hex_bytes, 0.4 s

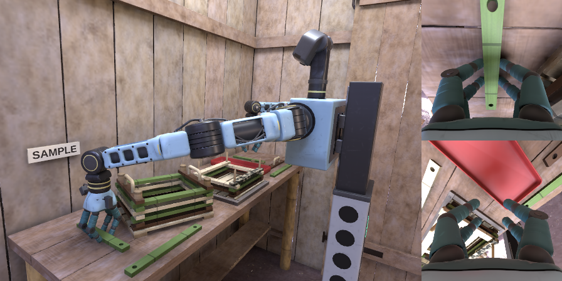R 217 301 1376, 0 100 1, 99 0 14, 38, tips 19 -27 131, 19 27 131, -19 27 131, -19 -27 131. L -303 423 712, 0 100 0, 56 0 83, 20, tips 19 18 130, 19 -18 131, -19 -19 131, -19 18 131. Base. Camera 437, 1 19 98, 100 -4 0

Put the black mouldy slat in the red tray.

3946ED7807F1809B0CA858008008008008008008008008008008008008007FC804800800800F3D80080F8027F38058047F38077F77F37FF802800800800
